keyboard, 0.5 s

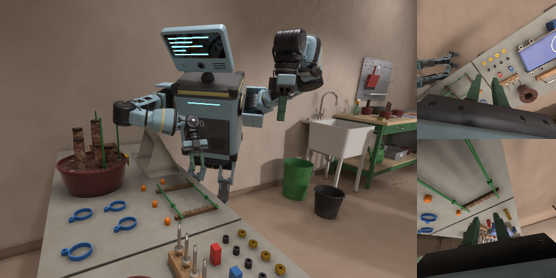R -29 378 945, 20 79 -57, 97 -7 25, 30. L 223 99 687, 0 100 0, -27 0 -96, 24. Base. Camera 1301, 1 25 97, 100 -4 0

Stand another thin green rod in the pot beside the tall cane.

R> d19 f82 w22 k8 q14 j1
